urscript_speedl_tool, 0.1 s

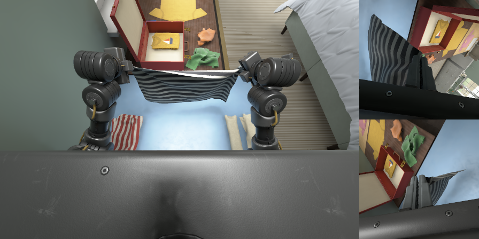R 245 447 418, -5 69 72, 62 59 -52, 2. L -196 443 422, 10 73 68, -8 -68 73, 2. Base. Head 0 66. Camera 1617, 0 91 41, 100 0 0

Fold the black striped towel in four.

speedl(in_tool([-0.041, 0.057, 0.052, -0.19, -0.20, -0.38]), a=5) # right
rq_move(252) # right
speedl(in_tool([0.016, -0.045, 0.046, 0.17, 0.00, -0.01]), a=5) # left
rq_move(254) # left
set_base([0.000, 0.000, 0.00])
set_head([0.00, 0.00])
